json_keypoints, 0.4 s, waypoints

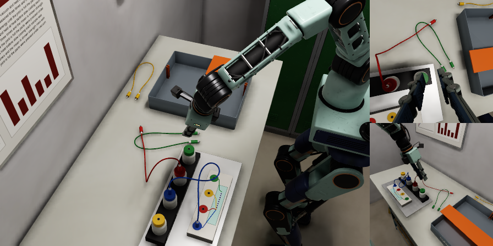R 467 317 208, 32 -28 -91, 8 -94 32, 28. Base. Camera 218 1066 1105, 22 -63 -74, -94 -33 0
{"arm": {"points": [428.9, 351.1, 316.8, 464.8, 340.3, 200.2, 468.9, 294.6, 215.8]}, "base": [0.0, 0.0, 0.000]}

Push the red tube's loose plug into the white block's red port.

{"arm": {"points": [470.9, 345.0, 296.4, 498.7, 318.0, 180.3, 522.6, 283.3, 204.2]}, "base": [0.0, 0.2, 0.000]}
